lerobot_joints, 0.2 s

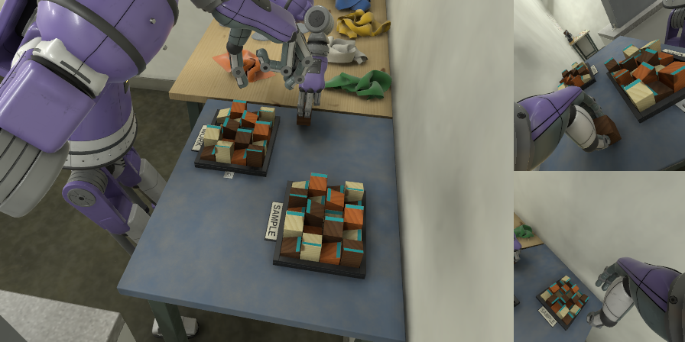R joints 152 86 -97 132 -87 93 -134, 335 -300 410, 1 0 -100, 100 0 1, 51, tips 15 14 124, 24 80 126, 6 80 125, -10 40 66. L joints 89 36 -98 76 -60 57 104, 471 92 63, 0 0 -100, 20 98 0, 32, tips 15 -23 124, 24 -70 125, 6 -71 125, -10 -40 61. Torso joints 514. Base. Camera 298 -804 730, 3 70 -71, 100 -5 -1
{"right_j1.pos": 151.6, "right_j2.pos": 85.9, "right_j3.pos": -96.9, "right_j4.pos": 131.8, "right_j5.pos": -86.7, "right_j6.pos": 92.5, "right_j7.pos": -134.0, "right_grip.pos": 53, "right_thumb_x.pos": 14.7, "right_thumb_y.pos": 13.8, "right_thumb_z.pos": 124.2, "right_index_x.pos": 23.6, "right_index_y.pos": 79.7, "right_index_z.pos": 125.6, "right_middle_x.pos": 5.9, "right_middle_y.pos": 80.0, "right_middle_z.pos": 125.1, "right_ring_x.pos": -10.0, "right_ring_y.pos": 39.9, "right_ring_z.pos": 66.2, "left_j1.pos": 89.1, "left_j2.pos": 36.0, "left_j3.pos": -98.1, "left_j4.pos": 76.2, "left_j5.pos": -59.5, "left_j6.pos": 57.0, "left_j7.pos": 103.7, "left_grip.pos": 34, "left_thumb_x.pos": 15.1, "left_thumb_y.pos": -23.2, "left_thumb_z.pos": 124.4, "left_index_x.pos": 23.7, "left_index_y.pos": -70.3, "left_index_z.pos": 125.2, "left_middle_x.pos": 6.1, "left_middle_y.pos": -70.7, "left_middle_z.pos": 124.9, "left_ring_x.pos": -9.9, "left_ring_y.pos": -40.4, "left_ring_z.pos": 61.5, "t1.pos": 514.4, "forward.pos": 0.0, "left.pos": 0.0, "turn_left.pos": 0.0}

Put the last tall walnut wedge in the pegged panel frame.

{"right_j1.pos": 151.6, "right_j2.pos": 85.9, "right_j3.pos": -96.9, "right_j4.pos": 131.8, "right_j5.pos": -86.7, "right_j6.pos": 92.5, "right_j7.pos": -134.0, "right_grip.pos": 53, "right_thumb_x.pos": 14.8, "right_thumb_y.pos": 13.8, "right_thumb_z.pos": 124.2, "right_index_x.pos": 23.5, "right_index_y.pos": 80.1, "right_index_z.pos": 125.6, "right_middle_x.pos": 5.9, "right_middle_y.pos": 80.0, "right_middle_z.pos": 125.1, "right_ring_x.pos": -10.1, "right_ring_y.pos": 39.9, "right_ring_z.pos": 65.5, "left_j1.pos": 93.8, "left_j2.pos": 38.2, "left_j3.pos": -97.1, "left_j4.pos": 83.2, "left_j5.pos": -58.6, "left_j6.pos": 64.6, "left_j7.pos": 101.6, "left_grip.pos": 18, "left_thumb_x.pos": 17.6, "left_thumb_y.pos": -49.7, "left_thumb_z.pos": 116.4, "left_index_x.pos": 22.2, "left_index_y.pos": -55.3, "left_index_z.pos": 121.7, "left_middle_x.pos": 5.8, "left_middle_y.pos": -57.7, "left_middle_z.pos": 120.4, "left_ring_x.pos": -9.9, "left_ring_y.pos": -40.9, "left_ring_z.pos": 58.6, "t1.pos": 514.5, "forward.pos": -0.2, "left.pos": -0.1, "turn_left.pos": 0.0}
